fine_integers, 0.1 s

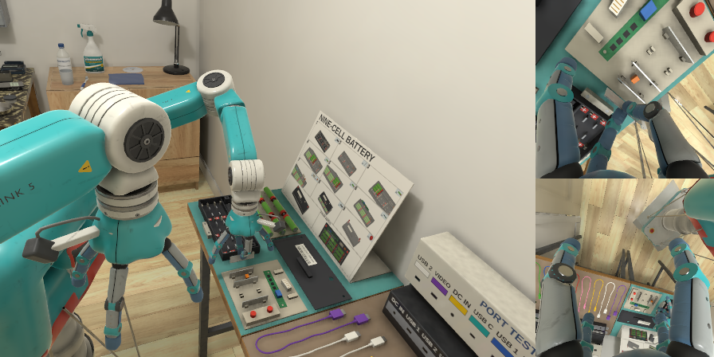R 345 -238 330, 0 0 -100, 0 100 0, 126, tips 0 -73 123, 72 0 123, 0 72 123, -72 0 123. L 450 121 61, 4 -9 -99, 45 -88 10, 0, tips 0 5 122, 76 0 122, 0 -5 123, -76 0 122. Base. Camera 484 -544 699, 1 85 -53, 99 6 11
34468,-23797,32965,5,-31395,-1,12610,0,-7256,12321,7238,0,12328,0,7238,12328,-7239,0,12327,45001,12098,6088,29582,7156,318,0,0,525,12215,7589,0,12158,0,-519,12272,-7589,0,12158,0,0,0

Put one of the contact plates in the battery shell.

34477,-23834,32943,2,-31408,3,12610,0,-7253,12323,7235,0,12329,0,7235,12329,-7235,0,12329,43447,15667,5956,29170,7056,462,0,0,-278,11732,7496,0,12200,0,676,11582,-7497,0,12199,0,-1,3
